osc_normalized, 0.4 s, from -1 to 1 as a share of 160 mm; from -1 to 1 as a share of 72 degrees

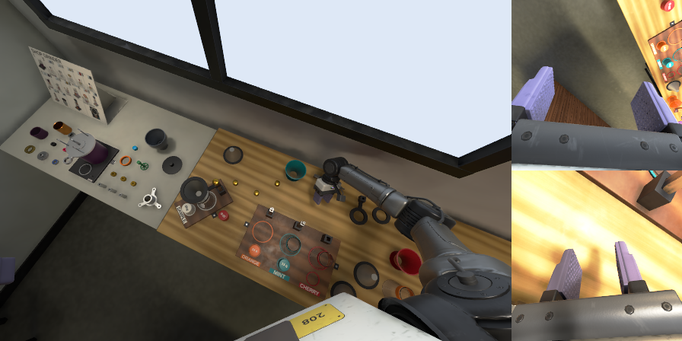R 300 -365 93, -49 33 -80, 12 94 31, 42. L 314 410 622, 0 0 -100, 0 -100 0, 94. Base. Head -20 69. Camera 213 -19 962, 34 -12 -93, -34 -94 0

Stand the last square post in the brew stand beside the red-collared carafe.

[0.071, -0.201, -0.031, -0.001, -0.190, 0.129, 0.10, 0.000, 0.000, 0.000, 0.000, 0.000, 0.000, -1.00, 0.000, 0.000, 0.000, 0.000, 0.000]
